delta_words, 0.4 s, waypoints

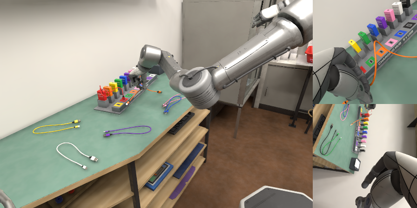R 628 203 1369, -28 64 71, -93 0 -36, 10, tips 15 32 134, 16 69 136, 7 47 81, -11 44 71. L -98 432 962, 7 100 7, 78 -1 -63, 0, tips 19 -46 123, 20 -58 124, 7 -49 67, -11 -47 60. Base. Camera 1373, -2 48 88, 100 4 0

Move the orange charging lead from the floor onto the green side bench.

R right 0 tipaway 0 open 1t500499500i500500500m500500500r500500499 L left 15 down 60 near 35 tipnear 1 ccw 3 tipleft 1t504470481i507529477m500501501r500500500 B500500500
